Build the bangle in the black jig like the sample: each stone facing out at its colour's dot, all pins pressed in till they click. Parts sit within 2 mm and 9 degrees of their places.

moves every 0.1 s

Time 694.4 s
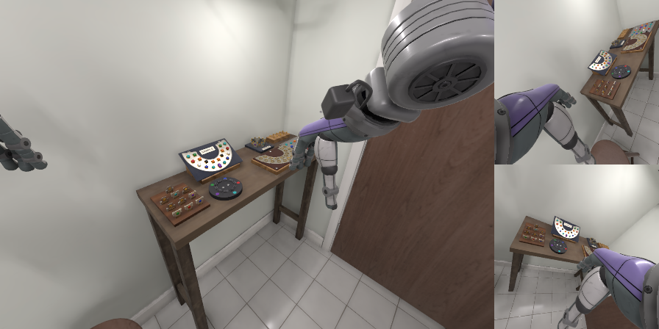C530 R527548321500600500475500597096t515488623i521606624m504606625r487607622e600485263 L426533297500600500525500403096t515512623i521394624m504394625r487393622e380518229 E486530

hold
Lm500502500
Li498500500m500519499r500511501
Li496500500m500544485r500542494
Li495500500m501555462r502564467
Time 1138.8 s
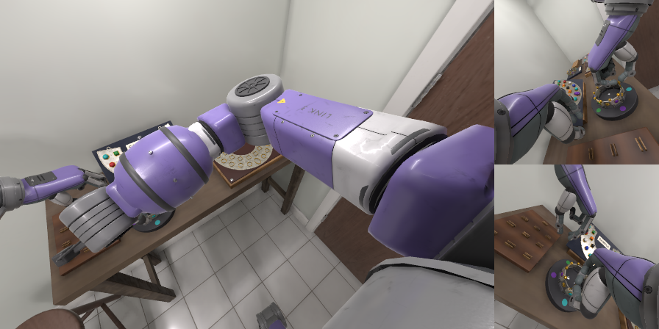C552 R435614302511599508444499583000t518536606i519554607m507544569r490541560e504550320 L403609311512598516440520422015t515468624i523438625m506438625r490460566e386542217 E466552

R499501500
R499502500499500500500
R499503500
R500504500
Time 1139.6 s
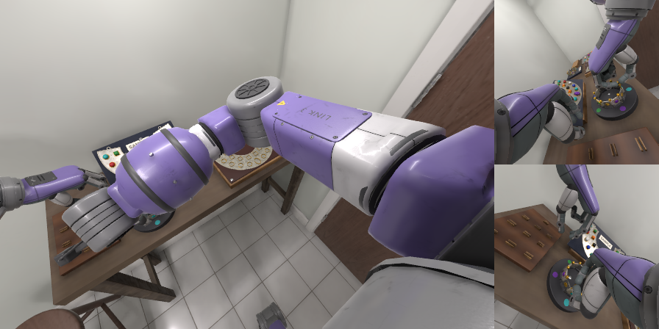C552 R435615302511599507444500583000t518536606i519554607m507544569r490541560e504551320 L403609311512598516440520422015t515468624i523438625m506438625r490460566e386542217 E466552

R500501500496500502500t500505498i501496499
R501502501492500504500t500509496i501492496m499500498
R501504501493500504500t501513493i502489493m500500497r500501498
R501505500
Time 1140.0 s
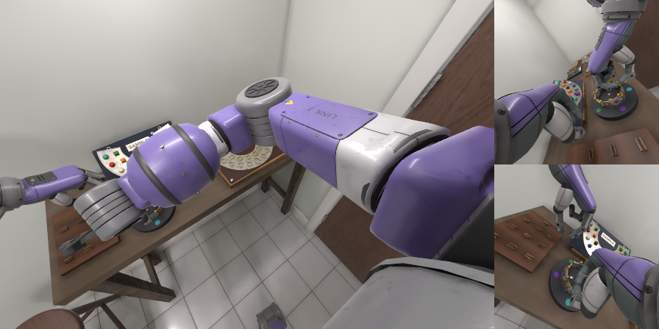C552 R435616302507600500444504583000t518537606i519554608m507544567r490542559e508552322 L403609311512598516440520422015t515468624i523438625m506438625r490460566e386542217 E466552

R500506500t502515491i503486491m500500497r500501497
R500506500t502517489i503484489e498500499
R500507500t503520487i503482487m500501498r499501498
R501507500t503522485i504480486m500501498
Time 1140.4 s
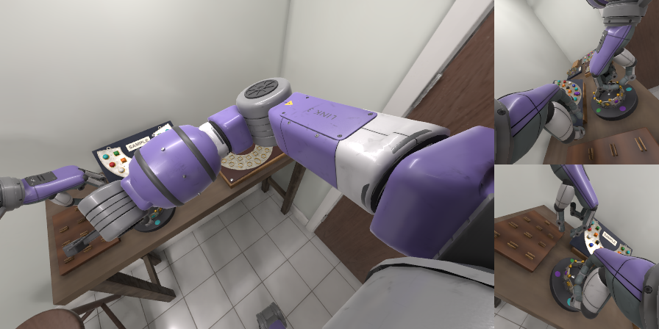C552 R435617302506600500444504583000t517537606i519554607m507544564r490543556e508552322 L403609311512598516440520422015t515468624i523438625m506438625r490460566e386542217 E466552

R501506500t504524483i505479484
Ri505479483
hold
hold
R500502500t502513492i502488492
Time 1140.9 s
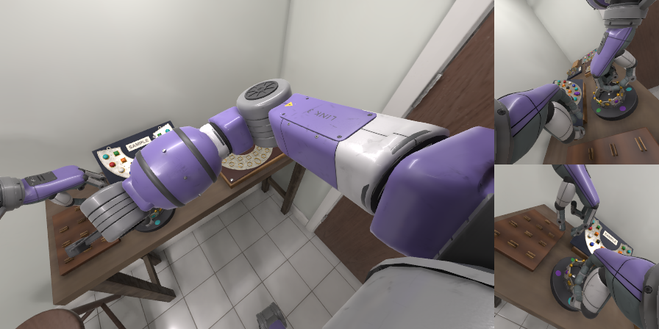C552 R435618302506600499444504583000t517537606i519554608m507545563r489543556e508553322 L403609311512598516440520422015t515468624i523438625m506438625r490460566e386542217 E466552

R500501500t500499500i500499500
Ri500501500
Rt500498500i500502500
Rt500497500i499503500
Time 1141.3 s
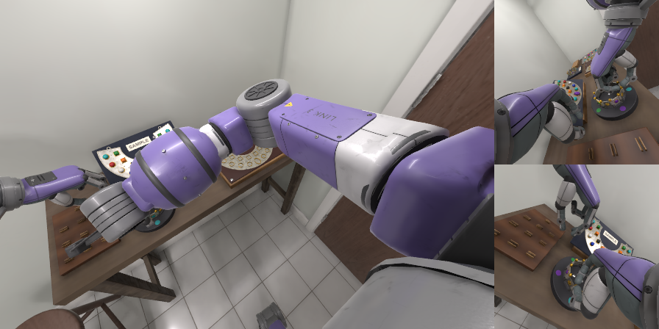C552 R435618302507600499444504583000t517536606i519555608m507545563r489543556e508553322 L403609311512598516440520422015t515468624i523438625m506438625r490460566e386542217 E466552

R500498500t500496500i499503500
R501490500t500492501i498510500m500499504r500498504
R503480502t499488501i498514500m500499506r500499505
R512470507500497501500t499485502i498517500m500500506r501499505
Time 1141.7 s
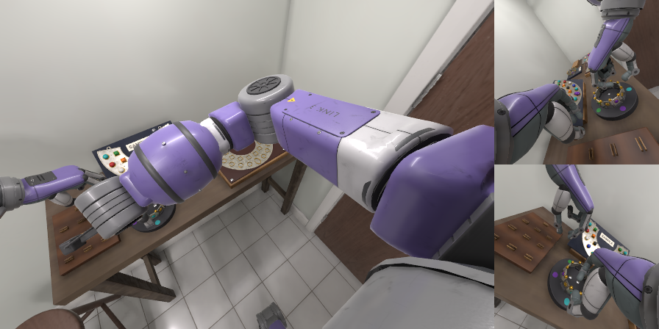C552 R436613302506600500444504583015t516525607i517567608m507544567r489542560e509551322 L403609311512598516440520422015t515468624i523438625m506438625r490460566e386542217 E466552

R523465512500492502500i498513500m500500506r501499505e530476519
R535469519500488503500t499494499m500500506r500499504e548474523
R541478521500486503500r500499504
R542483522500487502500t500499499i500501500
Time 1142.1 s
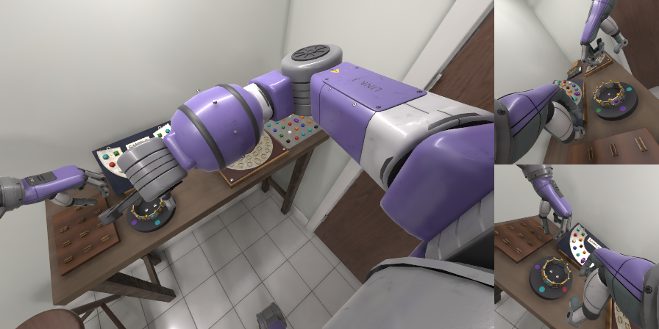C552 R450602310502600501431501572028t515517607i516577608m507544574r490541565e526542331 L403609311512598516440520422015t515468624i523438625m506438625r490460566e386542217 E466552

R538484520500490502500
R527489514499494501500
R516494508
hold
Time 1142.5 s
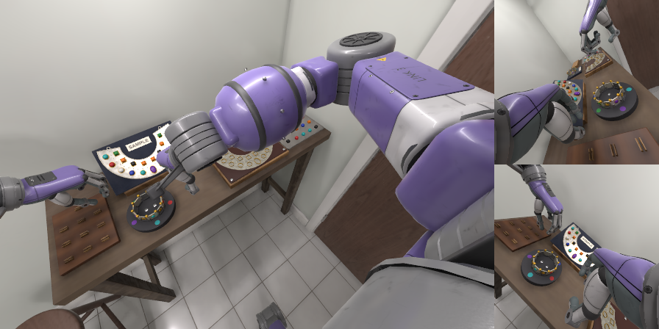C552 R460597315501600500426500567029t516517607i516577608m507544574r490540566e544538333 L403609311512598516440520422015t515468624i523438625m506438625r490460566e386542217 E466552

R501500501500500500500
hold
hold
hold
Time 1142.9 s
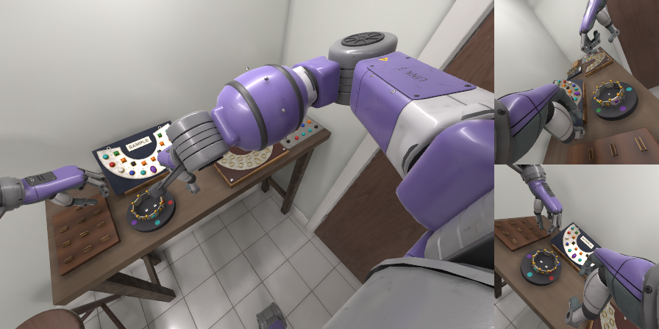C552 R460598315500600500426500567029t516517607i516577608m507544574r490540566e545538333 L403609311512598516440520422015t515468624i523438625m506438625r490460566e386542217 E466552

R500500500
hold
hold
hold
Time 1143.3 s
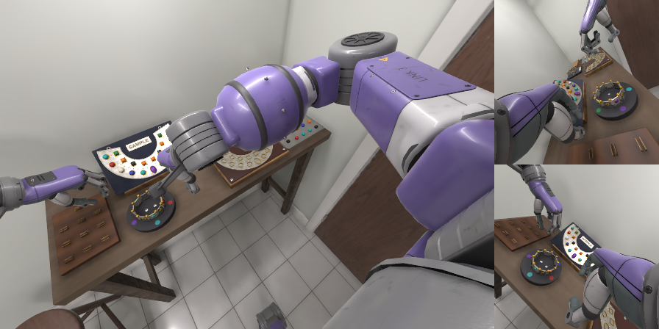C552 R460598315500600500426500567029t516517607i516577608m507544574r490540566e545538333 L403609311512598516440520422015t515468624i523438625m506438625r490460566e386542217 E466552

hold
hold
hold
hold
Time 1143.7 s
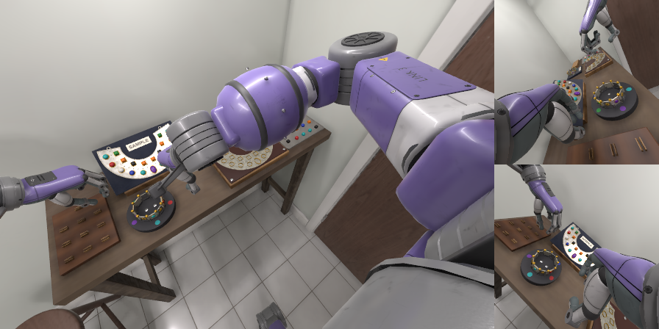C552 R460598315500600500426500567029t516517607i516577608m507544574r490540566e545538333 L403609311512598516440520422015t515468624i523438625m506438625r490460566e386542217 E466552

done
